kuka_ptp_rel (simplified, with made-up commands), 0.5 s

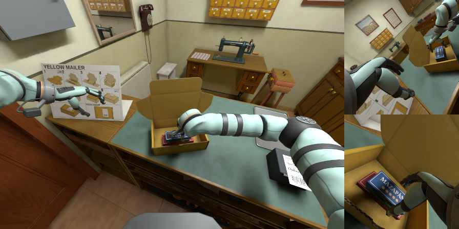R joints 71 40 -72 112 67 -98 111, 476 -41 68, 0 -1 -100, 99 13 0, 70, tips 12 -2 105, 18 81 106, 3 81 105. L joints 29 87 -12 115 121 -58 7, 461 281 239, 12 -26 -96, -73 63 -26, 52, tips 12 -7 105, 18 -71 105, 4 -72 105. Torso joints 273. Base. Head 0 40. Camera 127 2 543, 70 0 -71, 0 -100 0

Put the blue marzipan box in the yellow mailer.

R: PTP_REL {A1 -2.71, A2 -1.21, A3 -1.40, A4 -1.82, A5 -4.55, A6 2.48, A7 -0.86}
R: GRIP(75.2)
R: SET_thumb({thumb_x -0.1, thumb_y -2.0, thumb_z 0.0})
R: SET_index({index_x 0.1, index_y 2.0, index_z 0.0})
R: SET_middle({middle_x 0.0, middle_y 2.9, middle_z 0.0})
L: PTP_REL {A1 2.67, A2 -6.81, A3 -7.82, A4 -3.61, A5 -8.13, A6 8.39, A7 15.20}
L: GRIP(52.8)
